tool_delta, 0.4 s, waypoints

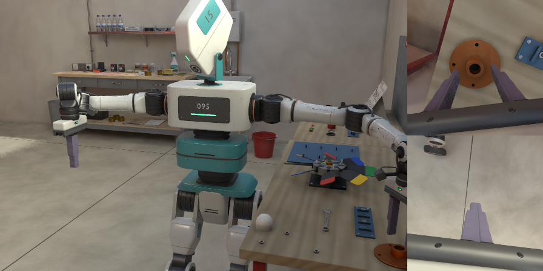R -463 466 1360, 0 100 0, -33 0 -95, 0. L 565 591 1052, -1 100 0, -20 -1 98, 68. Base. Camera 651, 0 26 97, 100 1 0

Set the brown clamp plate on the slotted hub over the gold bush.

R500500500500500500501 L497499508501500500500
